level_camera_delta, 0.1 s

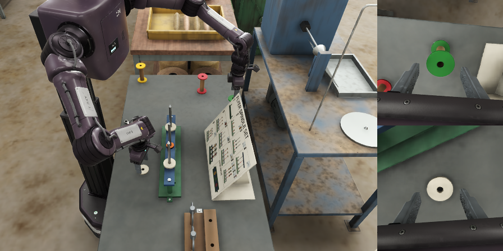R -182 1081 812, 0 100 0, -28 0 -96, 66. L 247 984 1189, 0 100 1, 2 1 -100, 69. Base. Camera 1124, 1 72 70, 100 -2 0

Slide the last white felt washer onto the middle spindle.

R501511499 L500500500
